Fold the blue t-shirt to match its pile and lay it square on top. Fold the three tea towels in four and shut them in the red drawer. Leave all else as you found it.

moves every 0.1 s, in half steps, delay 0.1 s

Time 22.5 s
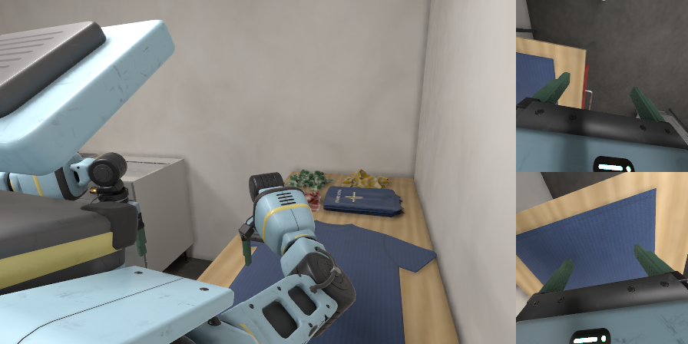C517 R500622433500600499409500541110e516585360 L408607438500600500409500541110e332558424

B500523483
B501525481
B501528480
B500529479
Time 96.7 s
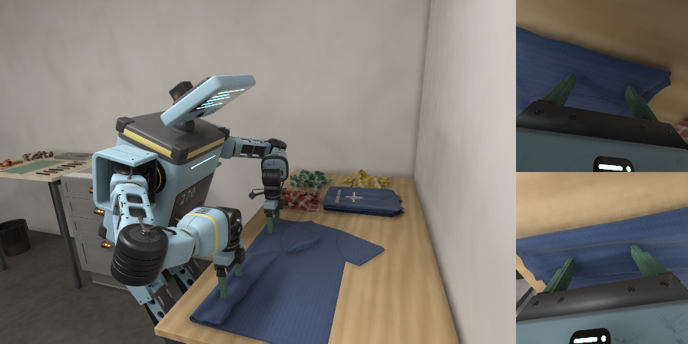C517 R471655464500600500532500595100e436585397 L508655557500600500533500595090e515590633

hold
R500500500
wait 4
R500502500
L500502500
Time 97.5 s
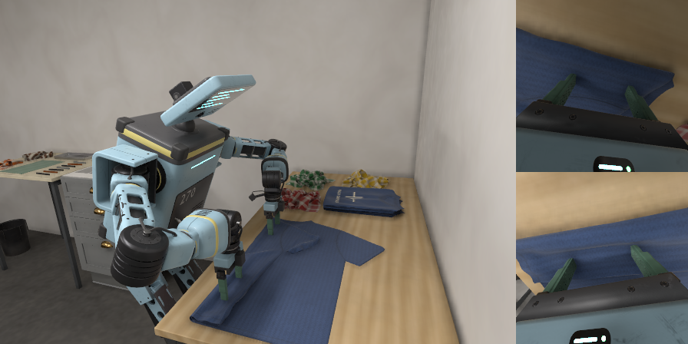C517 R471656464500600500532500595100e436586397 L507657557500600500533500595090e515590633

hold
hold
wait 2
R500502500 L500502500
hold
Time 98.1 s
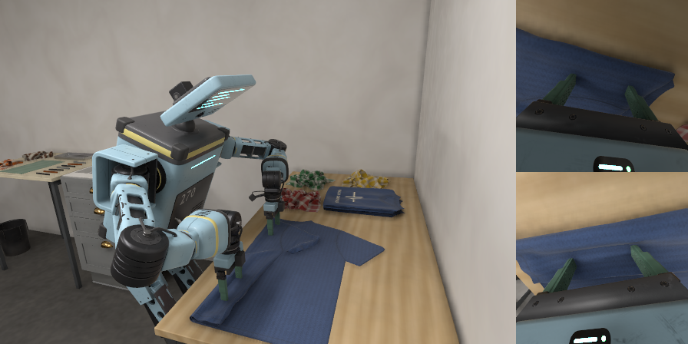C517 R471657464500600500532500595100e436586397 L507657557500600500533500595090e515591633

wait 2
R500502500 L500502500
hold
R500504500501502502500 L498504501
R500504500
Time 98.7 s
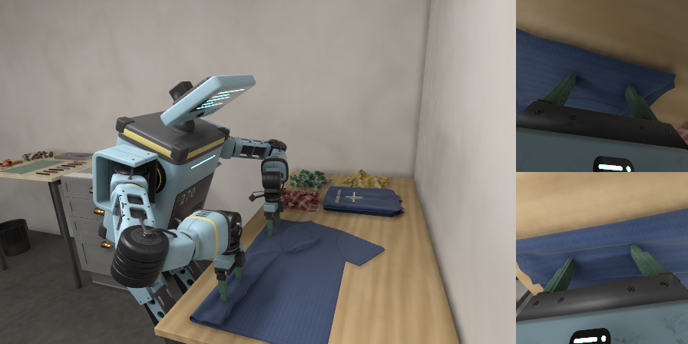C517 R471657464500600500532500595100e436586397 L507657557500600500533500595090e515591633

R500504500 L500504500
L500504500503500501500
R500502500
L500500500500500500500
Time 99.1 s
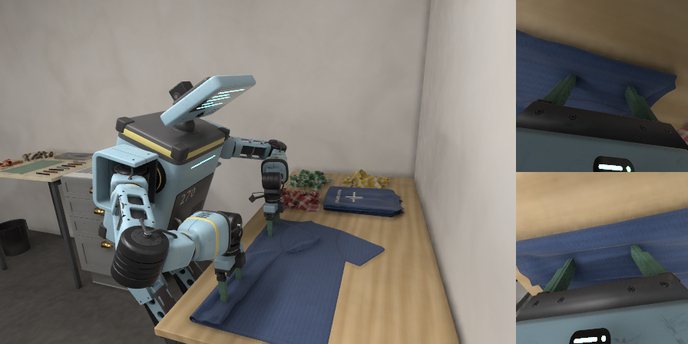C517 R471658464499600500533500594100e436586397 L507658557500600500533500595090e515591633

hold
hold
R496500500 L494500501
R492500502 L490500504
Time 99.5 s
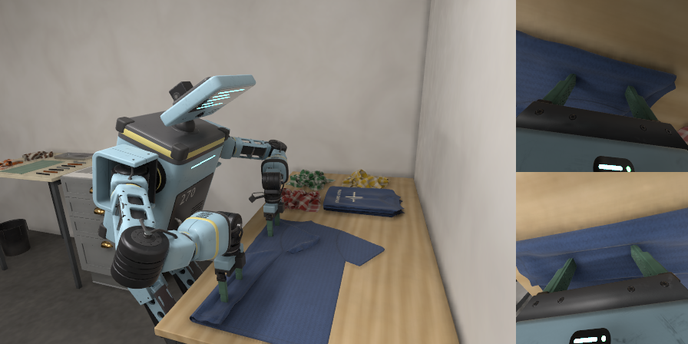C517 R471658464499600500533500594100e436587397 L507658557500600500533500595090e515591633

R490502504 L489500505
R490502504 L487500506
R490500504 L487502506
R490500504 L488502503
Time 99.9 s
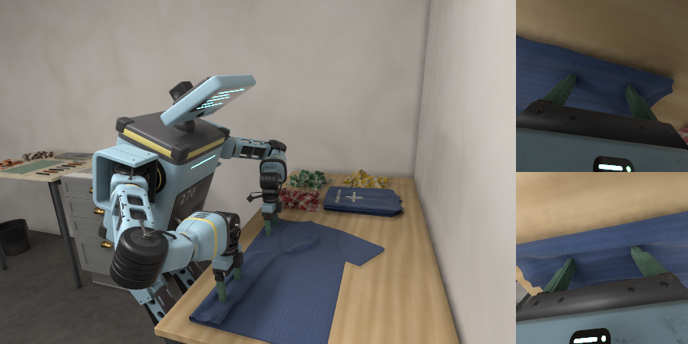C517 R469658464500600500533500594100e435587397 L504658558500600500533500595090e515592634

R490502504 L486500504
R490502504499500498500 L486500504
R490500504 L489500505
R490500504 L489500505
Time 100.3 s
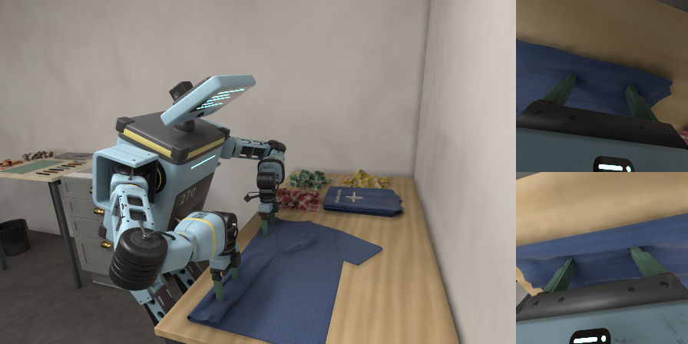C517 R467658465500600500533500594100e435588397 L502658559500600500533500595090e514592635

R492502502 L486500504
R492502502 L488500503
R494500501
L498500501
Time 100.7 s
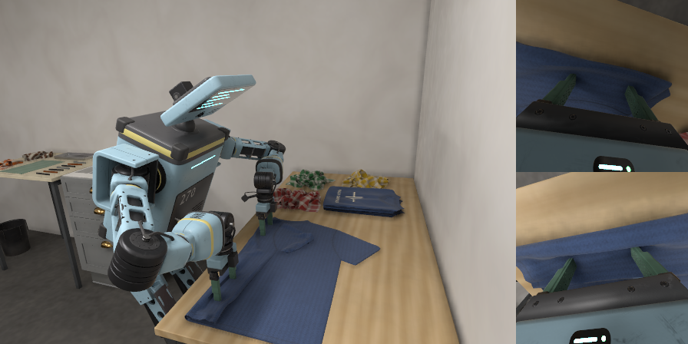C517 R465658466500600500533500594100e434588397 L499658560500600500533500595090e514593635

hold
hold
R508462505
R515428509501498502500
R522440513
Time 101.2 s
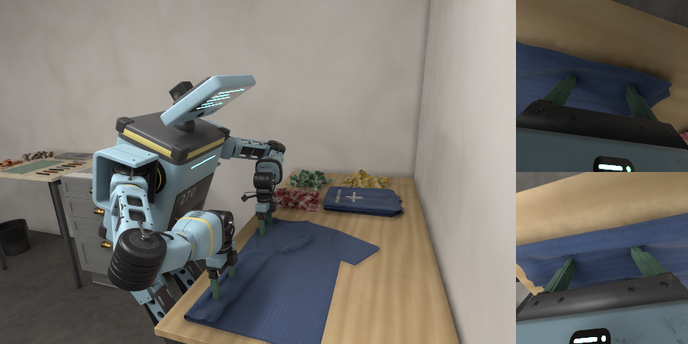C517 R467653466500600500533500594100e436584397 L499658560500600500533500595090e514593635

R527470517e532482511
R536488520501500497500e539490518
R545494524500500496500 L500500500
R552494527500500496500
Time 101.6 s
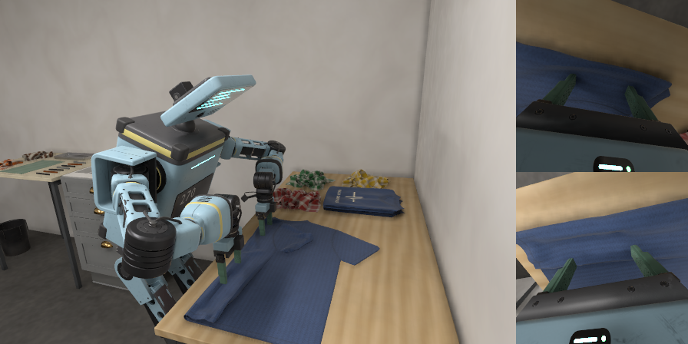C517 R472646469501600500532500595100e442582399 L499658560500600500533500595090e514593635

R558494530497500495500
R562496532497500495500
R567496536498500492500
R571494536499500491500
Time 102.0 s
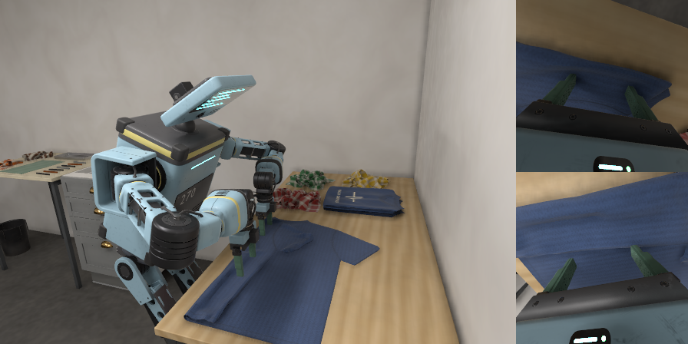C517 R487645477504600498532500595100e456582408 L499658560500600500533500595090e514593635

R574496537498500492500e550494544
R576496540496500490500e551492549
R577496542496500490500e548496552
R577498542498500492500e544500553
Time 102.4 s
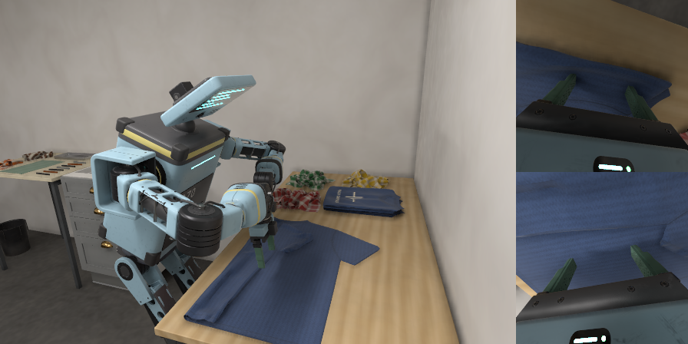C517 R503644486511599496532500595100e467581419 L499658560500600500533500595090e514593635

R575498543499500491500e541500555
R573498542499500491500e538498554
R572498541498500492500
R569498540499500494500
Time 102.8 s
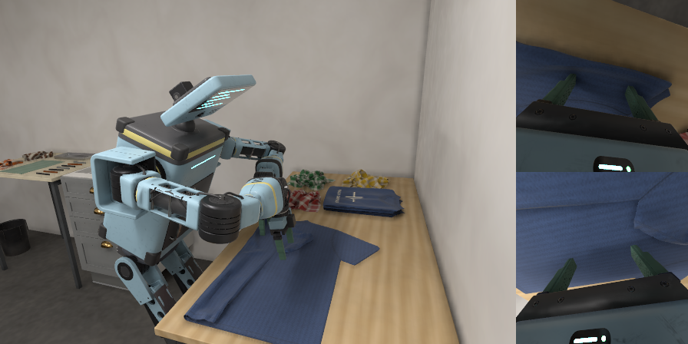C517 R520644495516599495532500595100e476581432 L499658560500600500533500595090e514593635

R570498542499500494500
R573504547499500494500
R576508552499500494500
R577512554
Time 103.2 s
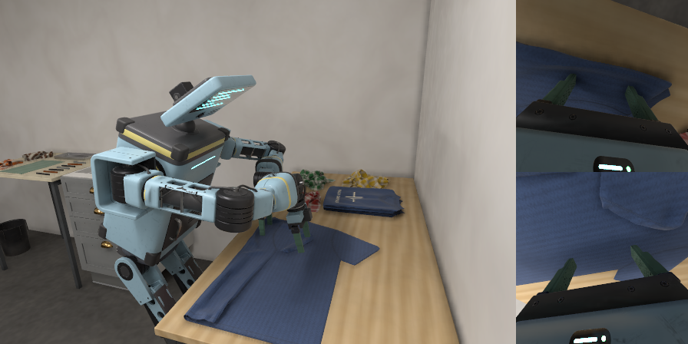C517 R534644503519598493533500595100e481582443 L499658560500600500533500595090e514593635

R573516551500500496500e520504591
R562520544499498494500
R549526534
R529544520 L498502501498500501500
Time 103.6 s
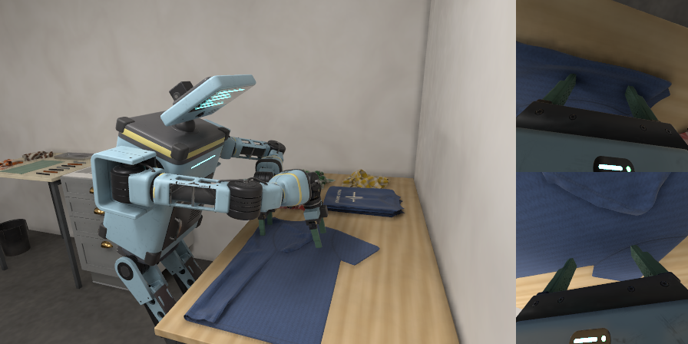C517 R550648514522597492532500595100e486583462 L499658560500600500533500595090e514592635

R512554509
R504538502
R502512499
hold
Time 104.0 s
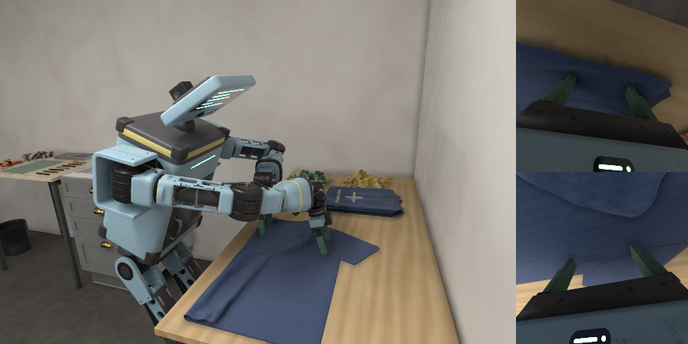C517 R554657517523597492532500595100e486589470 L499658560500600500533500595090e513593636

L500500500
hold
R500502500
R500504500
R500504500
